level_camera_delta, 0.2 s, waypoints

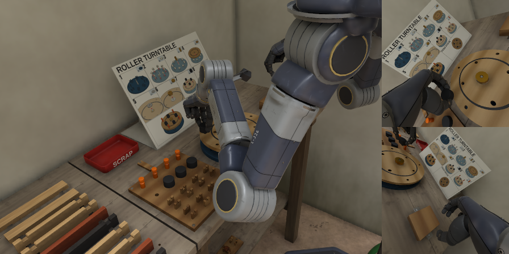R 288 479 1097, 0 100 0, -99 0 17, 42, tips 15 18 124, 24 75 125, 6 75 125, -10 40 66, -22 39 60. L -3 504 808, 0 100 0, 43 0 -90, 22, tips 14 -29 124, 23 -66 125, 7 -68 125, -11 -43 56, -22 -42 51. Base. Camera 1413, -5 53 85, 100 9 0

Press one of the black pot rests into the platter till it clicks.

R500500500500500500501t499500500i500499500m500500500r500500500l500500500 L539500551501500500485t505459480i497522491m498523489r500500500l501501501 B500500500
